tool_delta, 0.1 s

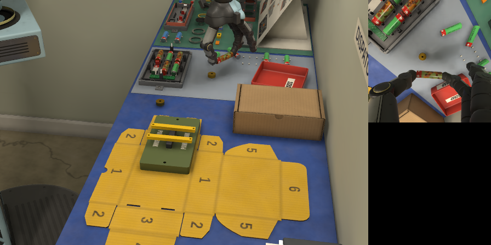R 121 696 1394, 5 100 4, 79 -6 61, 59, tips 0 -44 176, 30 96 176, 0 39 178, -30 95 177. Base. Camera 1610, 0 57 82, 100 0 0

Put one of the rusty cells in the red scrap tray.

R474522501499503456485t500513497i500500500m500482496r500500500 B500500500
